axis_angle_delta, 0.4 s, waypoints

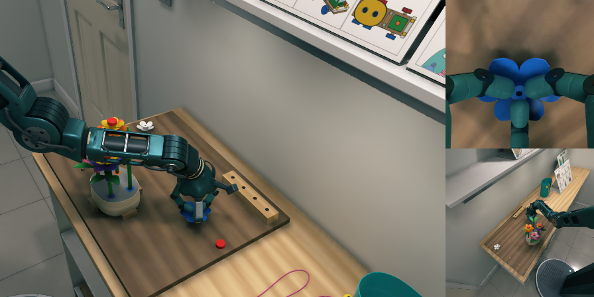R 542 -225 846, 1 0 -100, -100 -9 -1, 12, tips 0 -15 136, 12 7 136, -13 7 136. Base. Camera 119 -850 1634, 49 62 -61, 82 -58 7

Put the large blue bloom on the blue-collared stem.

position: -0.3 0.5 13.0; rotation: 0.83 0.51 0.23 0.1; gripper: 0.0; thumb: 0.0 0.7 -0.5; index: -1.0 -0.6 -0.8; middle: 0.9 -0.6 -0.7
base: 0.0 0.0 0.0
